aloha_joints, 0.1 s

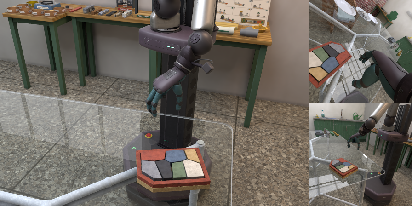R joints -66 45 -26 103 -34 34 109, 466 267 162, 0 0 -100, 84 -55 0, 72, tips 15 3 125, 24 90 125, 6 90 125, -10 40 66, -21 39 60. Torso joints 718. Base. Camera 1150 682 659, -71 -48 -51, -57 82 2
[-1.157, 0.782, -0.457, 1.792, -0.589, 0.595, 1.906, 0.75, 0.015, 0.003, 0.125, 0.024, 0.090, 0.125, 0.006, 0.090, 0.125, -0.010, 0.040, 0.066, -0.021, 0.039, 0.060, 0.718, 0.000, 0.000, 0.000]

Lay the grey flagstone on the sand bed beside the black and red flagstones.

done
